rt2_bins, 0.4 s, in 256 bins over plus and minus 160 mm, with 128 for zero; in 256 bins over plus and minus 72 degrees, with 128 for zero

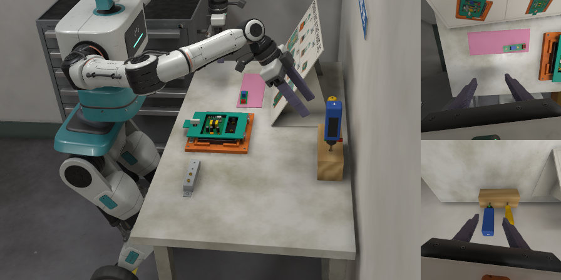R 690 -240 217, 59 -5 -81, 15 99 5, 70. L 372 244 128, 0 0 -100, 10 -100 0, 82. Base. Camera 699 -1531 1000, -18 80 -57, 98 17 -7

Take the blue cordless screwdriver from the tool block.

0 155 121 130 123 124 141 116 128 128 128 128 128 128 92 128 128 128
